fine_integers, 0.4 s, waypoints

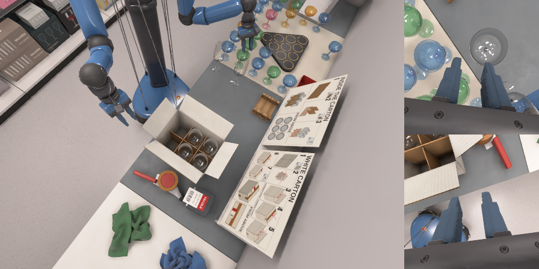R 639 -130 367, 32 19 -93, 58 -81 3, 30. L 286 530 261, 35 15 -92, 0 -99 -16, 30. Base. Camera 994 37 1105, -30 14 -94, 23 97 7
63922,-12965,36700,-28565,-9274,-5622,2970,28559,52954,26128,-29363,355,-5379,3006,0,0,0

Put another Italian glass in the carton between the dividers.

63933,-12983,36689,-28566,-9274,-5621,2970,31978,53856,23934,-29349,355,-5319,3006,8,2,1
